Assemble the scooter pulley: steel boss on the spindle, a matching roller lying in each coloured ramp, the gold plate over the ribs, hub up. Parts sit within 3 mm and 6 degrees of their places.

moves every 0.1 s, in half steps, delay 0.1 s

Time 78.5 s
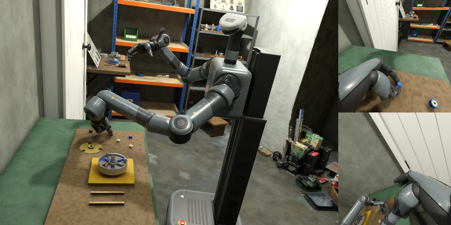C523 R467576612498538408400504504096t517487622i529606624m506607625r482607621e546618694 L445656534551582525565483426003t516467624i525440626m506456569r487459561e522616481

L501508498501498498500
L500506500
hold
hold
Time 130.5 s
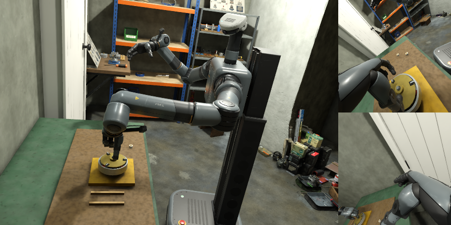C523 R467576612498538408400504504096t517487622i529606623m506607625r482607621e546618694 L465637463497600503528504404040t517492618i527415619m506456575r487460567e555584455

L543466525501512518500t500501501
L529478524502510512500
L519488517500506509500e501422533
L518490508500504509500e513458516
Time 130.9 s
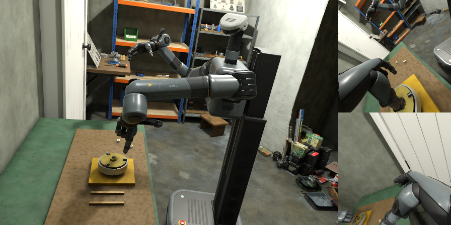C523 R468576612498538408400504503096t517487622i529606624m506607625r482607621e546618694 L473630468484599504519507402045t517495623i527411624m506456575r487460567e562557459

L519488506501504507500e525486502
L520488509501504507500e528496497
L521490511501504507500e529496499
L519490511501504507500e528496501
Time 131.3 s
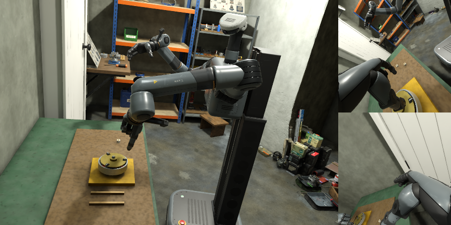C523 R468576612498538408400504504096t517487622i529606624m506607625r482607621e546618694 L477627471478597505516509402046t517496623i527411624m506456575r487460567e567551462

L519490511499506506500e528496501
L529484515500508509500e540494502
L543478521502510516500e559496506
L552474525505512519500e572502510
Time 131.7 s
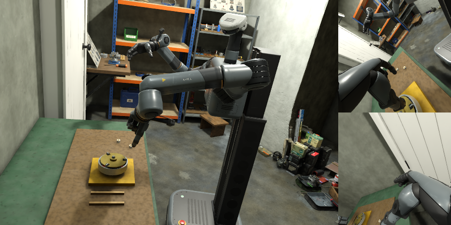C523 R467576612498538408400504504096t517487622i529606623m506607625r482607621e546618694 L481625473472596506511510401046t517496623i527411624m506456575r487460567e574550462

L553476528505512519500e572510510
L548478525505512519500e570514511
L537484520504510515500e554516511
L525490513503506508500e534514506
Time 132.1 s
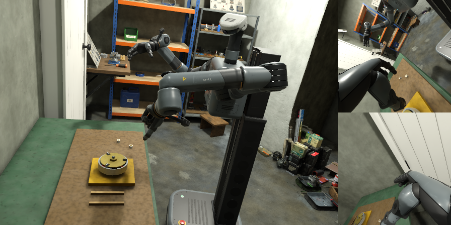C523 R468576612498538408400504503096t517487622i529606623m506607625r482607621e546618694 L492619479458590512501513401046t517496623i527411624m506456575r487460567e590551465

L512494507e519512502
L506498502e509508500
L502500501e503506499
hold
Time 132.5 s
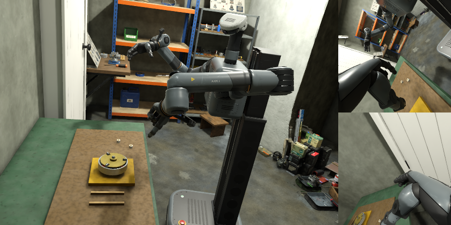C523 R467576612498538408400504504096t517487622i529606623m506607625r482607621e546618694 L496618481455588514498514401046t517496623i527411624m506456575r487460567e595554466

hold
hold
hold
hold
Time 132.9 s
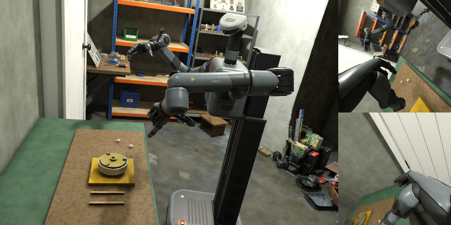C523 R467576612498538408400504504096t517487622i529606624m506607625r482607621e546618694 L496618482456589514498515401046t517496623i527411624m506456575r487460567e595554465

hold
hold
hold
hold
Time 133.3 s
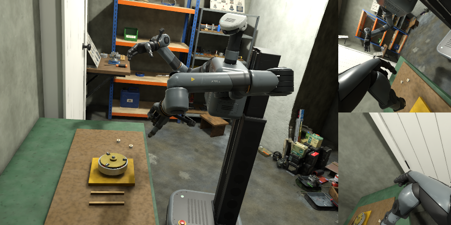C523 R467576612498538408400504504096t517487622i529606624m506607625r482607621e546618694 L496618481456589514498515401046t517496623i527411624m506456575r487460567e595554465

done
